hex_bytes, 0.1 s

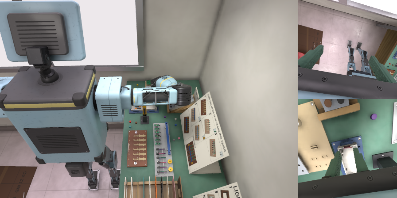R 57 1077 851, 0 100 0, 2 0 -100, 29. L -694 671 970, 0 100 0, 100 0 3, 110. Base. Camera 1146, 0 77 64, 100 0 0

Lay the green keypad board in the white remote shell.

7F67557D17FF7FE71D67F800800800800800800000800800800
